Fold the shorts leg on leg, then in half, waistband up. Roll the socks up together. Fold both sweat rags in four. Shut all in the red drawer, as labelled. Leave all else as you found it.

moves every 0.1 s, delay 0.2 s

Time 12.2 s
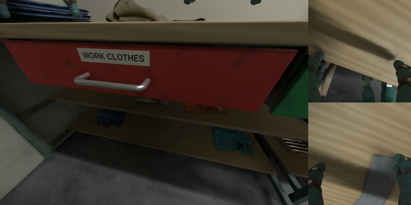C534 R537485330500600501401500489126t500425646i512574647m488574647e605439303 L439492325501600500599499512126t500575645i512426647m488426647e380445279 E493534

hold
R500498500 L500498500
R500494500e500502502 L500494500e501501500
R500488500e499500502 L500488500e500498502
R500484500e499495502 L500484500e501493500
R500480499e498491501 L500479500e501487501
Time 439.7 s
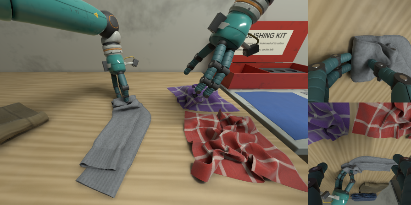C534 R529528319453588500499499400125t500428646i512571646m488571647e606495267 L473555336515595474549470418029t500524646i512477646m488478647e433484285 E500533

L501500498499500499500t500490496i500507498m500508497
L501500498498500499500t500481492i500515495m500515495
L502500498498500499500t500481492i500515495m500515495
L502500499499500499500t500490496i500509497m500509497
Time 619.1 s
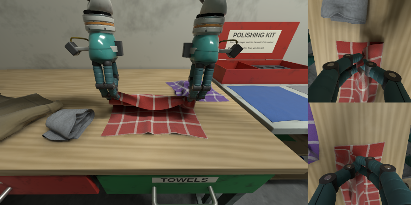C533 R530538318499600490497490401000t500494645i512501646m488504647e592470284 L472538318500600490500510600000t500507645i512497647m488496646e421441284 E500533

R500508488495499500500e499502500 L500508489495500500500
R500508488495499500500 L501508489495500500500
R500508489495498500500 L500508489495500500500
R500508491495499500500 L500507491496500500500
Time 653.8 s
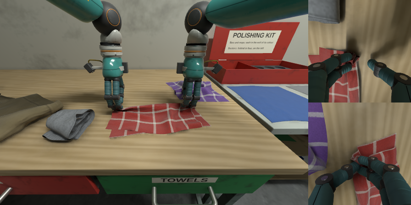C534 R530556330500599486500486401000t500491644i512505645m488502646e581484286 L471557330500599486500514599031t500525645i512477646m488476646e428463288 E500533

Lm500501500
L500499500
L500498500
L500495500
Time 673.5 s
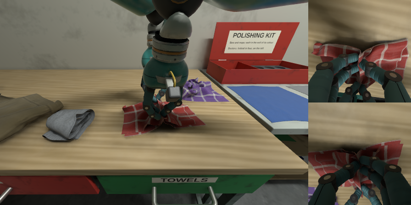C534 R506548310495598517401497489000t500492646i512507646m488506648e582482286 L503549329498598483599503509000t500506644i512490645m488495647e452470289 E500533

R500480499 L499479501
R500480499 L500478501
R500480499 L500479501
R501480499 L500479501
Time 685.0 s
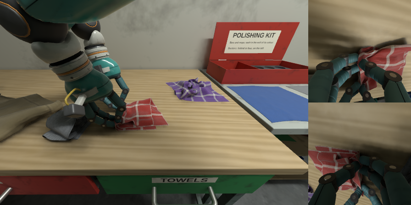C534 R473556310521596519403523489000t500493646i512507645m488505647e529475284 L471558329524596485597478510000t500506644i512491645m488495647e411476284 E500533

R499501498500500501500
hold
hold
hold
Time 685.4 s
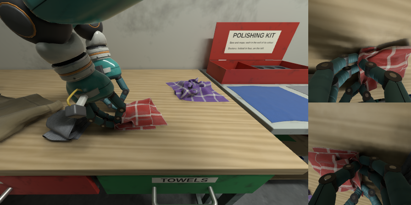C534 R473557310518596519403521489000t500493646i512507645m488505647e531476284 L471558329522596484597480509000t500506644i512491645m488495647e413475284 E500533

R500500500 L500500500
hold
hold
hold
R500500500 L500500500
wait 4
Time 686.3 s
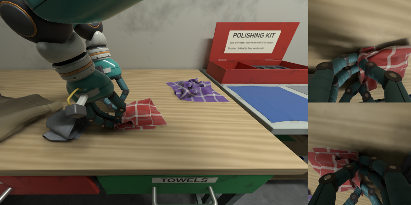C534 R473557310518596519403521489000t500493646i512507645m488505647e531475284 L471558329522596485597480510000t500506644i512491645m488495647e413475284 E500533

Rt500518489i500490495m500484492 Lt500487492i500511495m500513493
Rt500504496i500501499m500498497 Lt500500498i500501499m500500497
Rt500488499i500512501m500512499 Lt500513501i500490501m500487500
Rt500484500i500515502m500517500 Lt500516502i500487501m500483500
Rt500483501i500514502m500518500 Lt500517502i500487501m500483500
Rt500491501i500507501m500510501 Lt500509501i500493501m500491500
Rt500497500m500503500 Lt500503500i500498500m500497500
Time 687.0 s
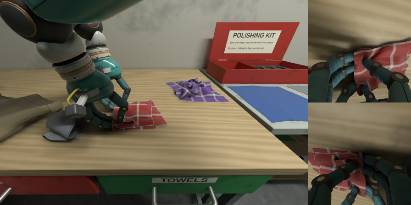C534 R473557310518596519403521489022t500479645i512519647m488519647e531475284 L471558329522596485597480510023t500521645i512480646m488481646e413475284 E500533

hold
Lt500499500
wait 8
R500497499500500501500 L499496501500500501500
R500494498500500502500 L499492502500500503500
R500489499500500504500 L499487502500500504500
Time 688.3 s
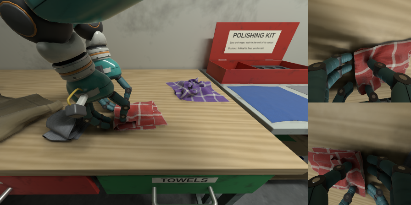C534 R473557310518596519403520489028t500477645i512522647m488522647e531475284 L471558329522596485597480510028t500523645i512478646m488478646e413475284 E500533

R500486499500500506500 L499484501499500505500
R499483500499500506500 L499483501499500506500
R499483500499500506500 L500484500499500507500
R499484500499500507500 L500484500499500507500
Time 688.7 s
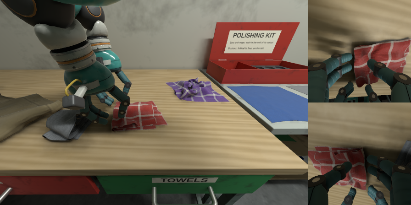C534 R473551309512597519402514489028t500477645i512522647m488522647e535473286 L470552330515598484599486510028t500523645i512478646m488478646e414472285 E500533

R500484500499500507500 L499483500500500506500
R500484500499500506500 L499483500500500506500
R499484501499500506500 L499484500499500507500
R499487500499500505500 L500487500499500506500
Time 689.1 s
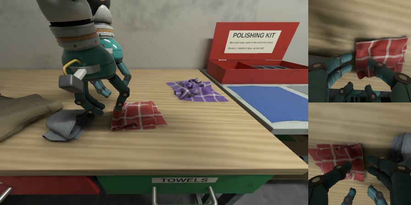C534 R472544309502598518401504489028t500477645i512522647m488522647e542469288 L469545329506598484599496510028t500523645i512478646m488478646e417466286 E500533

R500491500500500504500 L500491500499500504500
R500495500 L500495500
hold
hold
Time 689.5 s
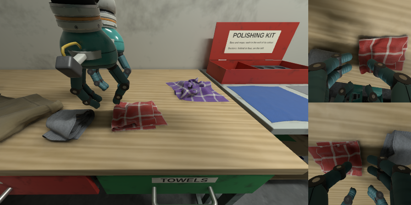C534 R472539309495598517401497489028t500477645i512522647m488522647e547467289 L469540330498598482599504510028t500523645i512478646m488478646e421463287 E500533

hold
R509499499499497500500t500492500i500509500m500508500 Lt500509500i500491500m500491500
R520498497498493499500e519494502 Lt500518500i500482500m500483500
R531497497497489498500 Lt500521500i500479500m500479500
R537496497497486498500
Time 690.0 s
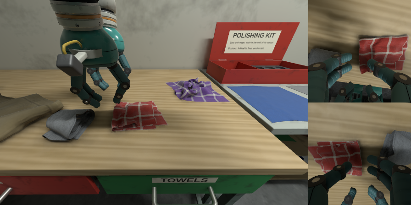C534 R473539309495598517401497487031t500475645i512523647m488523647e549467289 L469540329498598482599503510031t500525645i512477646m488476646e421462287 E500533

R538497497496486498500
R536497497496486497500m500501500
R532499499496485497500 L500500500501500500500
R529500500497484497500
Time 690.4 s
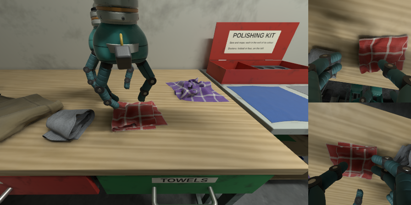C534 R488537307495599512405499469044t500469645i512531647m488530647e563465290 L469540329498598482599503510071t500545645i512457646m488457646e421463287 E500533

R527501502498484498500e522496496 L502500499502499499500
R526501503498484498500 L504501498503498499500
R524500504498484498500 L506501497503498499500
R523501505498484498500 L507502497502498500500
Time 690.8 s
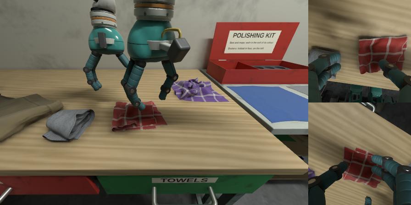C534 R503537307497600506416500445045t500469645i512531647m488530647e577463288 L470540329499599485599502511072t500545645i512456646m488456646e420462286 E500533

R521501506498484498500 L508502497503499500500
R520502506498484498500 L509503496503499499500
R519502506498483499500 L509503496503498499500
R518502507498483499500 L509503495502498499500
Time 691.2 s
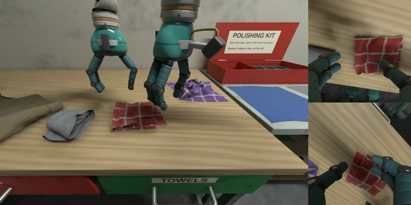C534 R512538309498600503430501429045t500469645i512531647m488530647e582464286 L473541328500599488599502513072t500545645i512456646m488456646e420461286 E500533

R517502508499484499500 L510504494502499500500
R517502508500484499500 L510505493503499500500
R516503509500483500500 L510507491503498500500
R515504510500483500500 L511509489503498500500
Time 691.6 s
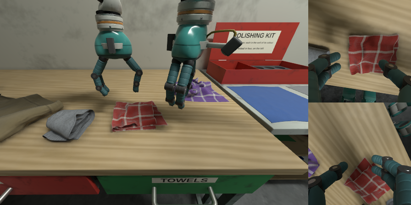C534 R520539312500600500450499413045t500469645i512531647m488530647e587465285 L477543326501600492599500515072t500545645i512456646m488456646e420461286 E500533

R515504511500484500500 L512511487502498501500
R514504512500484500500e506499498 L512511485502498501500
R513504513501484500500 L513513484503499500500
R512504513501484500500 L513514484503499500500e507500502
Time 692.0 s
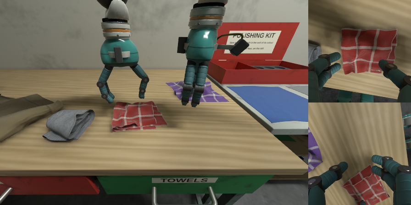C534 R526540316500600499473499404045t500469645i512531647m488530647e591466283 L481546321501600496598500518072t500545645i512456646m488456646e421462287 E500533

R509504511500487500500 L511511486
R506503508500491500500 L508508490501499500500
R503502504500495500500 L503505495
R501500502
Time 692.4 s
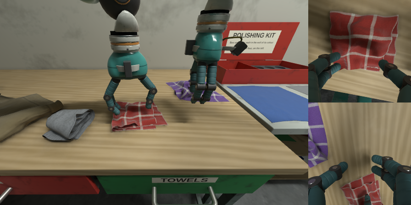C534 R532542321500600500495500400045t500469645i512531647m488530647e593467283 L487551315500600500598500520072t500545645i512456646m488456646e424462288 E500533

L500500500
hold
hold
L500504500
L501508499
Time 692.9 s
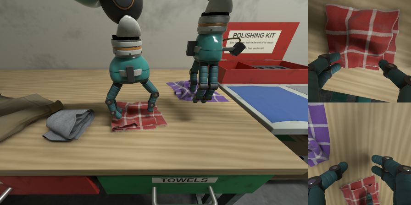C534 R533542323500600500500500400045t500469645i512531647m488530647e593467283 L488553313500600500598500521072t500545645i512456646m488456646e425462288 E500533

L501510499500499501500
L501509500
L500506500
hold
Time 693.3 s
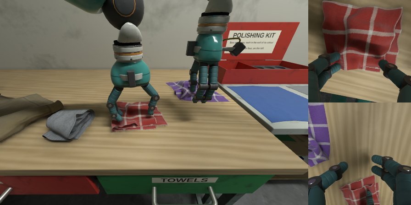C534 R532542323500600500500500400045t500469645i512531647m488530647e593467283 L488555313500600500598500521072t500545645i512456646m488456646e425464288 E500533

hold
hold
L500501500
hold
L500502500
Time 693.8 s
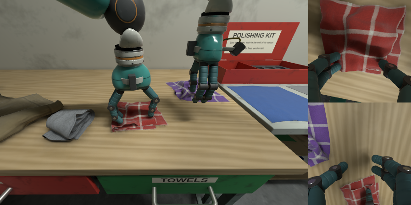C534 R532542323500600500500500400045t500469645i512531647m488530647e593467283 L488557313500600500598500522072t500545645i512456646m488456646e426465288 E500533

L500502500
L500502500
L500502500
L500502500
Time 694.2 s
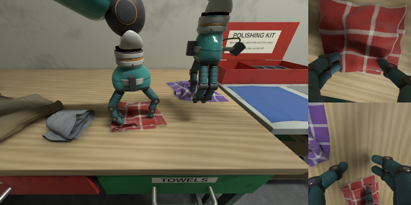C534 R532542323500600500500500400045t500469645i512531647m488530647e593467283 L488558313500600500598500522072t500545645i512456646m488456646e426465288 E500533

L500502500
hold
hold
hold
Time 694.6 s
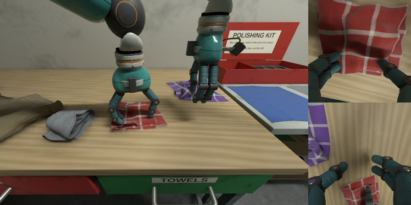C534 R532542323500600500500500400045t500469645i512531647m488530647e593467283 L488558313500600500598500522072t500545645i512456646m488456646e426466288 E500533

L500500499t500505500i500495500m500495500
L499501497500501500500
L498502493
L497502490500502500500
L497502489500502500500
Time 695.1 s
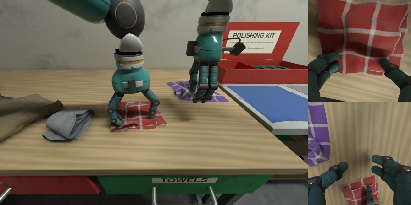C534 R532542323500600500500500400045t500469645i512531647m488530647e593467283 L488559312500600500598500521080t500549645i512452646m488452646e426466288 E500533

L497502489500502500500
L497502488500502500500
L497502488500502500500
L496502488500502499500
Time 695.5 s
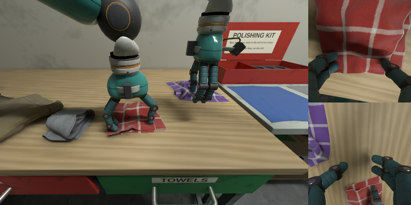C534 R532542323500600500500500400045t500469645i512531647m488530647e593467283 L486560307500600500598500518082t500550645i512451646m488451646e424465288 E500533

L496502488500502499500m500499501
L496502487500502500500
L496502487500502500500
L496502488499502500500
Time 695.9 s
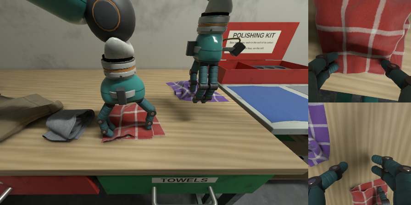C534 R532542323500600500500500400045t500469645i512531647m488530647e593467283 L485560302500600501599500515082t500550645i512451646m488451646e421464287 E500533

L496502488499502500500
L496502487500502500500
L496502487500502499500
L497502487500502499500
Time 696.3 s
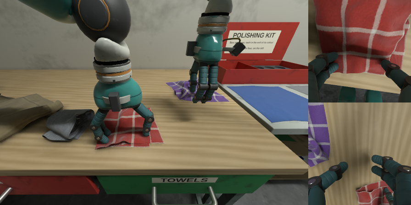C534 R532542323500600500500500400045t500469645i512531647m488530647e593467283 L483559296499600500599501511082t500550645i512451646m488451647e419463286 E500533

L496502488500502500500
L496502489
L497502491500501499500
L498502494
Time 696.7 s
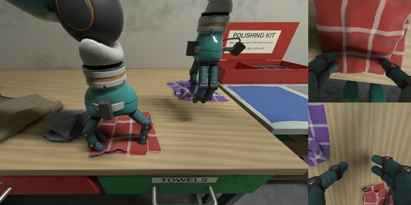C534 R532542323500600500500500400045t500469645i512531647m488530647e593467283 L482559292499600500600500508082t500550645i512451646m488451647e418463286 E500533

hold
hold
hold
L500493500499499500500t500491500i500509500m500508500
L500485501499497500500t500488500i500513500m500512500
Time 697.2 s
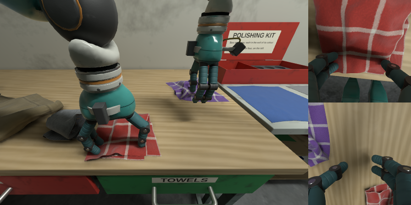C534 R532542323500600500500500400045t500469645i512531647m488530647e593467283 L482559290500600501600500507082t500550645i512451646m488451647e417463286 E500533

L500478503500495499500i500513500
L500475505500493499500t500493500i500512500m500512500
L501479507500490500500t500495500i500505500m500505500
L501486510500486500500t500496500i500505500m500505500
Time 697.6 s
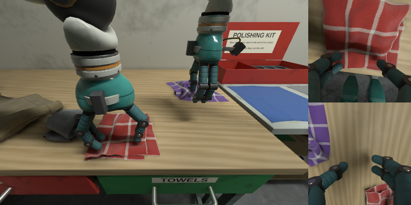C534 R532542323500600500500500400045t500469645i512531647m488530647e593467283 L481554290500600500599500511062t500540645i512462646m488460647e416459285 E500533

L500490512499484500500t500495500m500504500
L500491514499483500500t500499500i500501500m500501500
L501492516500483500500t500491498i500507499m500507498
L501493517500484500500t500498500i500501500m500502500
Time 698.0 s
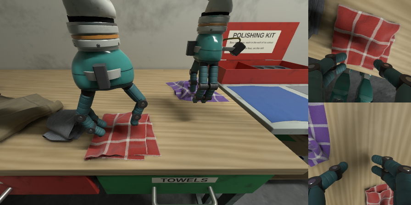C534 R532542323500600500500500400045t500469645i512531647m488530647e593467283 L482547294500600499595500530050t500535645i512468646m488467647e414456284 E500533

L501495518500484500500t500493499i500505499m500506499e505496501
L501496518501484500500t500502501i500498501m500499501
L501497517500484500500
L500498517500484500500
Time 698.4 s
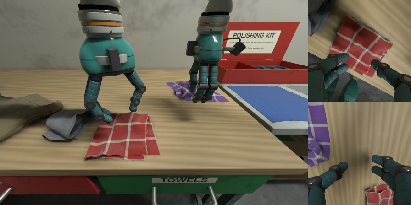C534 R532542323500600500500500400045t500469645i512531647m488530647e593467283 L482543302500600499585500553041t500530645i512472646m488471646e416455284 E500533

L500499516500484500500
L501500515500484500500i500499500m500499500
L501501514500484500500
L501500513500484500500
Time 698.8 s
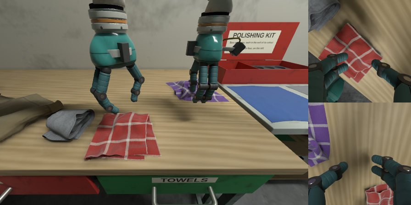C534 R532542323500600500500500400045t500469645i512531647m488530647e593467283 L482542309501600499569500572044t500531645i512470647m488470647e418455285 E500533

L501500514501484500500
L501500514501484500500
L501501513500484500500
L501501513500484500500
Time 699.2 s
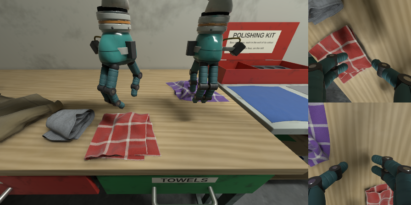C534 R532542323500600500500500400045t500469645i512531647m488530647e593467283 L483542316501600499550500587045t500532645i512470647m488470647e420456286 E500533

L501501513500484500500
L501501513500484501500
L501502513500484501500
L501502513500484500500
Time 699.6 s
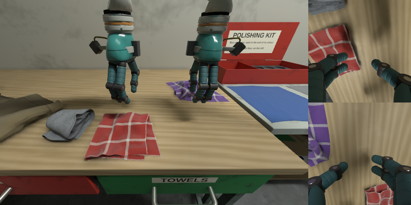C534 R532542323500600500500500400045t500469645i512531647m488530647e593467283 L483543322500600499524501597045t500532646i512470647m488470647e424457287 E500533

L500502510500487500500
L500501507501491500500
L500501503501495500500
hold
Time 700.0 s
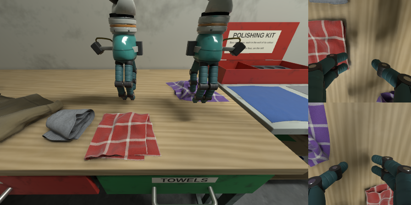C534 R532542323500600500500500400045t500469645i512531647m488530647e593467283 L484544327500600499505501600045t500532646i512470647m488470647e426459288 E500533

hold
hold
B501497500
B502491500
B504484500
